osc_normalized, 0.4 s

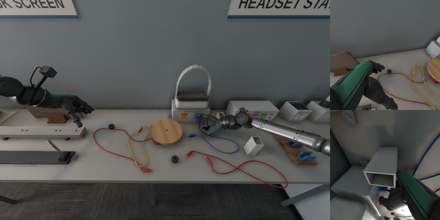R 603 -179 50, 64 76 -5, -10 2 -100, 13, tips 15 29 124, 15 69 125, 6 44 69, -10 41 63, -22 39 56. L 490 319 176, -12 -49 -87, -96 -18 23, 96, tips 15 12 123, 21 -106 124, 4 -106 125, -13 -107 122, -28 -104 102. Base. Head 0 35. Camera 136 0 521, 75 0 -66, 0 -100 0

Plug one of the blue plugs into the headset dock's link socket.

[-0.009, -0.022, -0.032, 0.000, 0.000, 0.000, 0.77, 0.000, 0.000, 0.000, 0.000, -0.017, -0.005, 0.001, -0.003, 0.014, 0.000, -0.004, 0.009, 0.004, 0.000, 0.016, 0.000, 0.000, 0.000, 0.000, 0.000, 0.000, -1.00, 0.000, 0.000, 0.000, 0.000, 0.000, 0.000, 0.000, 0.000, 0.000, 0.000, 0.000, 0.000, 0.000, 0.000, 0.000, 0.000, 0.000, 0.000, 0.000, 0.000]
